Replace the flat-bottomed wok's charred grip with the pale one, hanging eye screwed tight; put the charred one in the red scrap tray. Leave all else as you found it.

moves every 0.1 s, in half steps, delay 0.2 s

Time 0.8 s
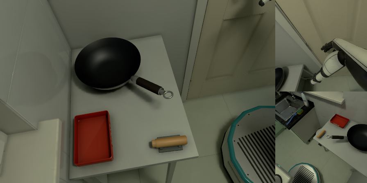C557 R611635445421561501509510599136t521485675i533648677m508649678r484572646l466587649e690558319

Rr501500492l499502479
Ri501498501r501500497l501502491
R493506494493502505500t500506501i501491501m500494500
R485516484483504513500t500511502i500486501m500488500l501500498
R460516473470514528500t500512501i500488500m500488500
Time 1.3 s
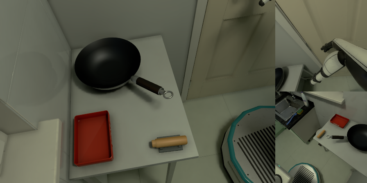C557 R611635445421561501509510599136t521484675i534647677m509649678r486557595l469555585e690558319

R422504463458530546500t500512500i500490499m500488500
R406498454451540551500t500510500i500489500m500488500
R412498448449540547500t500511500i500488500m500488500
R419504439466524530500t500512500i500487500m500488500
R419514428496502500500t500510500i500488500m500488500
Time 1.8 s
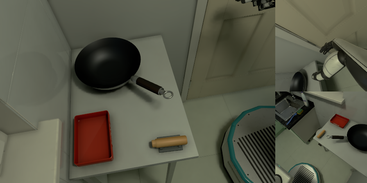C557 R592635437405530506521549585103t521503677i534626678m509629678r486557594l470555585e694558322

R423518422514488480500t500510500i500488500m500488500
R428512423521484477500t500510500i500488500m500488500
R436506428507498491500t500510500i500488500m500488500
R445500435482524513500t500510500i500495500m500488500
R452502430458542529500t500510500i500495500m500495500
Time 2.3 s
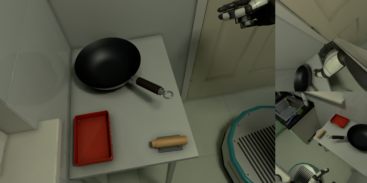C557 R571638417406533508524547585066t521520677i534606678m509609678r486557594l470555585e701557330

R455508416445548536500t500510500i500497500m500495500
R456514406437546537500t500506499i500494499m500496499r500500499l501500499
R456520395432544536500t500501500i500499500m500498500r499500500l501500500
R463524392431548533500t500503500i500499500m500499500
R475526394431552526500t501515497i499494499m500494498r500501497l500501498
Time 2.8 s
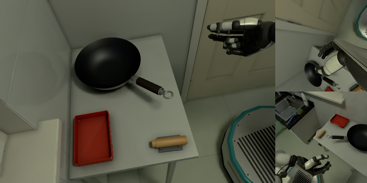C557 R558639396409516537532586541043t522534676i534597678m509598678r486557593l470555584e697555342

R484518418444546517500t500502500i500501500m500499500r500501500l500500501
R488502457464534507500i500502500r500500501l500500501
R494494489481520501500
R497494503492508501500
R500496504m500501500
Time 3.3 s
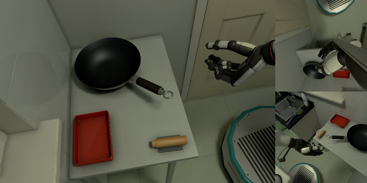C557 R554643376427525564520597485040t521537676i533598678m509597678r486557594l470556585e686554344

Rt500499500
hold
R501500502
hold
hold
R501498502
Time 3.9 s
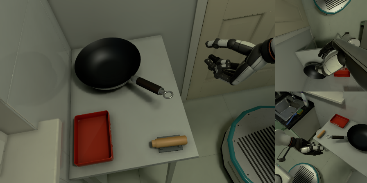C557 R554643376428526564519597483042t521535677i533598678m509598678r486557594l469556585e685554344

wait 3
B504498500
B515494500
B529487500
B540482501
B546480501
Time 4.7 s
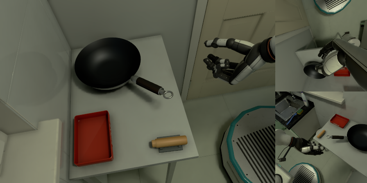C557 R552642377428525564519597483042t521535677i533598678m509598678r486557594l469556585e682554344

B545480501
B539483501
B527488500
B512495500
hold
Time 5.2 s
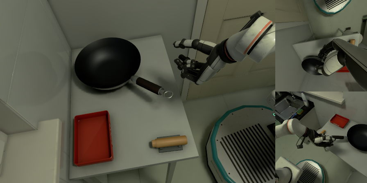C557 R525643379428526564520597483042t521535677i533598678m509598678r486557594l469556585e657554347

hold
hold
hold
hold
hold
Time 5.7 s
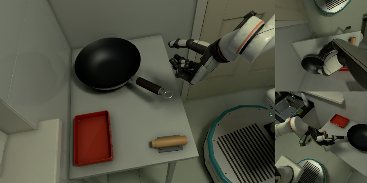C557 R523643379428526564519597483042t521535677i533598678m509598678r486557594l469556585e654554347

R502492489t500502500i500499500m500498500
R505484473t500504500m500499500l501500499
R506480453t501514497i500495499m500494498r500501497l501500497
R509484434t500501500i500501500m501500500r500501500l501500500
R511512421t501509498i500496499m500495499r500500498l500500499
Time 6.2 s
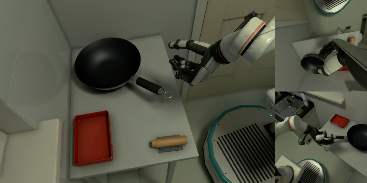C557 R523641376428526564519597483039t521537677i533597678m509597678r486557594l470556585e655554347

R510546413t499494501i500501501m500501501r500500502l500500501
R509576422t500503500i500499500m500499500r500499500
R509590434500500500500t499493501i500501501m500502501r500500502
R509588450t500496501r500500501
R507576461
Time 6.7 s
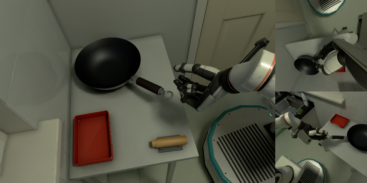C557 R525649355428525565519597483032t522542676i533595678m509594677r486557593l470556584e649554346

R505556474
R504536483
R503516492
R502504499
hold
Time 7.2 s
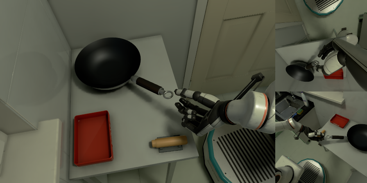C557 R526667345428525565519597483036t521538677i533595678m509595678r486557594l470556584e637555340

hold
R490508508t500503500i500497500m500498500
R479518517498502501500t500504500i500498500m500499500
R469520525t501515496i499493498m500493498r500501497l501500498
R466516530t500504500i500496500m500496500r500501500l501500500
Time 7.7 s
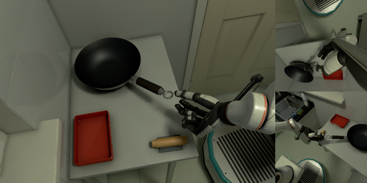C557 R526668345428526564519597483035t521538677i533595678m509595678r486557594l470556584e636556340

R468512529t500502501i500496501m500496501r500500501l500500501
R475508524t499497502i501498501m500497501
R486504514t500502500i500495500m500495500
Rt501510497i499494498m500495498r500500498l501500499
Rt502524492i498488496m499490495r500500496l501500496
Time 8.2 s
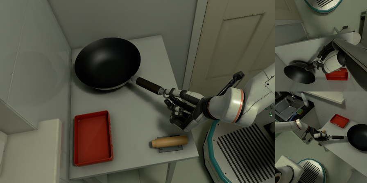C557 R517673352428526565519597482022t522545677i533588678m509588678r486557594l470556585e628557339

R502498499t499502501i501497501m500497501r499500500l501500500
Ri501501502r500500502
Rt499486504i501501502m501506503l500500502
Rt500492501i500495500
hold
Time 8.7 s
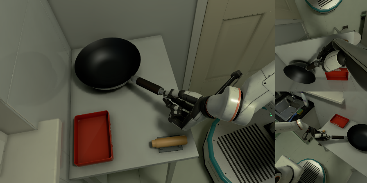C557 R516673353428526565519597482006t521554676i534581678m509581678r486557593l470556584e628557339

Ri500494500
Rt501512497i499496498m499495498r500500499l500500499
Rt502525492i498491495m499488495r500500496l500501497
Rt504536486i496486492m499483492l501501496
Ri497486494r500500496l501501496
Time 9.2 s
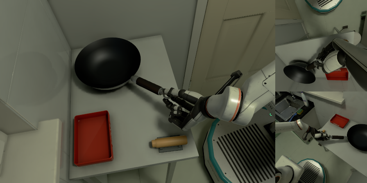C557 R517673353428526565519597482010t522549676i534575678m509584678r486557594l470556584e628557339

R502498499504498499500r500500496l501501497
R502498499521492483500t503523490i497485494r500500496l501501497
R503498501542486465500t503524489i496484493m499490495r500501496l501501497
R503498501557480453500i496483493m499490496r500501496l500501497
R503498501567476445500
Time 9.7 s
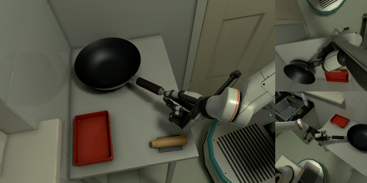C557 R517673353428526564525596489000t522561673i534574677m509576674r486557587l470557579e626558338

R503498501570476443500t503525489m499490495r499501496l500501497
R500498500570476443500
R500496500572474443500t503526489m499489495r499501497l500501497
R500496500572474443500
R500498500572474443500m500489495r500502498
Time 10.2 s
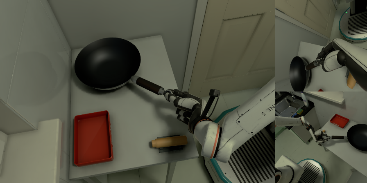C557 R517673353428528564565559547000t522561673i535573677m508576675r486559582l469559574e608568326

R499498498572472443500
R497496499570472443500
R498496501570472443500
R497498499570472443500
R497498499570472441500
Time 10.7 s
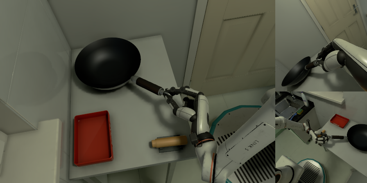C557 R517673353429528565560476576000t523560674i535573677m509576675r486560579l469560572e595582315

R498498501570472441500i494483492r499501500
R500500500566472443500
R500502500559476448500
R501502502548480458500
R501500502527486475500
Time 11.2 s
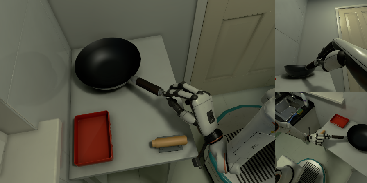C557 R517672353429526565510412546000t522560674i532574677m509576675r485561579l469560572e590588313

R501500502
R501500502501498497500
hold
hold
R501500504499498498500t503520492i498486494m499492496
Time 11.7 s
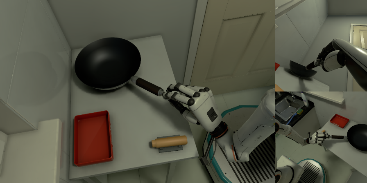C557 R517672352428525565487404523000t522561674i532574677m509576675r485561579l469560572e589587316

Rt501507498i499495499m500497499
Rt500499500i500501500m500501500
R501502502499500498500t500499500i499501500m500501500
Rt500499500i500502500m500502500
R501500502496500501500t500498500i500502500m500502500
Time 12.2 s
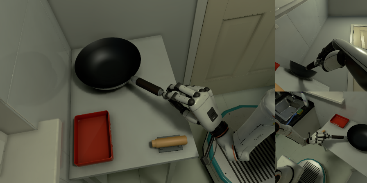C557 R517672352428525564487403523000t522559674i532575678m509577676r485561579l469560572e589587316

R506496498479506517500t500493500i500508500m500506500r500499502l500499502
R511494494458514535500t499484501i501517499m500515501r501496505
R511494489442522550500t499484502i501517500m500518501r500497509l501497507
R513494489433526560500t499488502i501510501m500510502r500499506l501499504
R513494489429526561500r500500504l501498507
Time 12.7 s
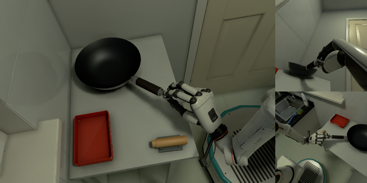C557 R518672352427526564501408538012t522551674i533584677m508585676r486559582l468559574e590588313

R512496491428526559500t500497501m500498501r500500503l501499506
R510496492429526561500r500500503
R507496495428526559500r500500503
R506496498428526559500r500500503
R503496501430526559500l500500501
